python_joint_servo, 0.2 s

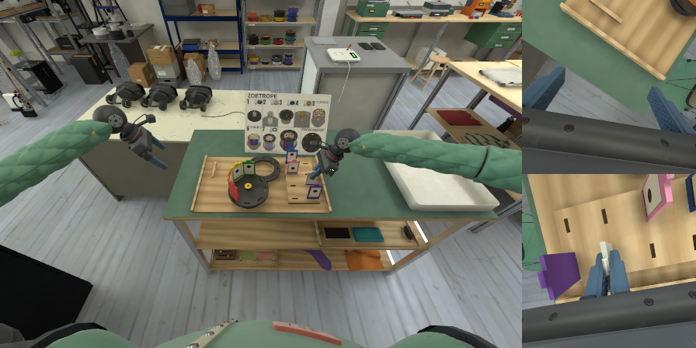R joints 70 56 -92 107 -89 56 -44, 712 -214 93, 0 42 -91, 100 1 0, 5. L joints 38 66 -43 109 -94 73 -36, 723 391 194, 16 -41 -90, -93 -37 0, 110. Torso joints 887. Base. Head 0 48. Camera 143 2 743, 66 0 -75, 1 -100 0
right.servo_j([1.226, 0.969, -1.609, 1.859, -1.553, 0.985, -0.775])
right.gripper.move(0.005)
left.servo_j([0.670, 1.144, -0.744, 1.896, -1.638, 1.270, -0.628])
left.gripper.move(0.110)
torso.move(0.887)
base.move(0.000, 0.000, 0.000)
head.move(0.007, 0.837)

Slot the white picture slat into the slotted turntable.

right.servo_j([1.234, 0.973, -1.603, 1.866, -1.546, 0.996, -0.771])
right.gripper.move(0.000)
head.move(0.006, 0.835)
